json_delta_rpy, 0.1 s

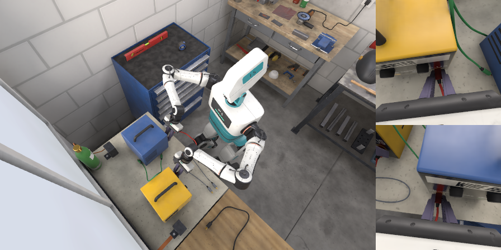R 482 -88 56, 40 11 -91, 27 -96 0, 19. L 549 161 49, 44 9 -89, 20 -98 0, 19. Base. Camera 695 473 1314, -27 -41 -87, -87 49 4

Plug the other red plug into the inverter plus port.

{"right": {"position": {"x": 0.5, "y": 0.4, "z": 0.0}, "grip": 0.00}, "left": {"position": {"x": -0.1, "y": -0.3, "z": 0.0}, "grip": 0.00}}
